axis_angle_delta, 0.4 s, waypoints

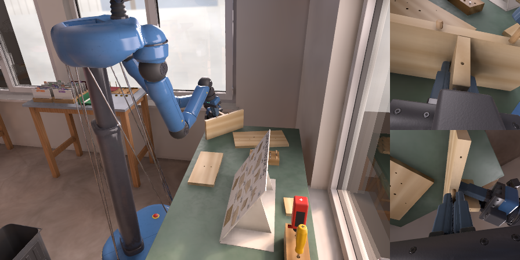R 515 49 956, 37 15 -92, -38 92 0, 6. L 577 81 869, 6 -90 -42, -100 -7 0, 19. Base. Camera -265 -1304 1648, 38 81 -46, 89 -45 -6

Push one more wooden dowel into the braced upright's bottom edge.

right position: 0.0 0.0 -1.0; gripper: 0.0
left position: 0.0 0.0 0.0; rotation: -0.29 -0.94 0.15 0.2; gripper: 0.0
base: 0.0 0.0 0.0
